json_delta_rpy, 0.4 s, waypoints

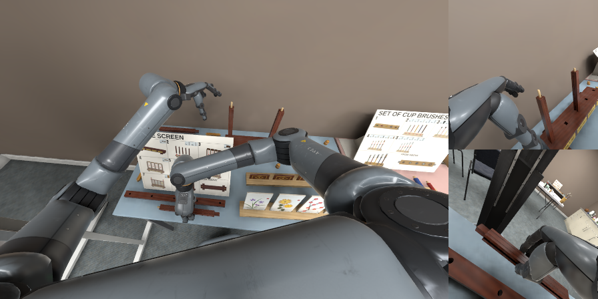R 294 87 60, 0 0 -100, -95 30 0, 15, tips 17 31 123, 25 62 124, 6 62 125, -13 40 59. L 612 -63 331, -2 -46 -89, -78 57 -28, 96, tips 17 13 122, 29 -106 123, 6 -107 125, -13 -40 67. Base. Head -12 55. Camera 121 -15 721, 56 -12 -82, -21 -98 0

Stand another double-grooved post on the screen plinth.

{"right": {"position": {"x": -0.1, "y": 0.0, "z": 0.2}, "rotation": {"roll": -0.4, "pitch": -0.6, "yaw": -0.4}, "grip": 0.00, "thumb": {"thumb_x": 4.2, "thumb_y": 32.8, "thumb_z": -14.7}, "index": {"index_x": -1.0, "index_y": -16.1, "index_z": -5.9}, "middle": {"middle_x": 0.0, "middle_y": -17.9, "middle_z": -9.0}, "ring": {"ring_x": -0.1, "ring_y": 1.8, "ring_z": -3.1}}, "left": {"position": {"x": -0.2, "y": -0.3, "z": 0.1}, "thumb": {"thumb_x": 0.0, "thumb_y": -0.3, "thumb_z": 0.1}, "ring": {"ring_x": -0.4, "ring_y": 0.4, "ring_z": 0.9}}}
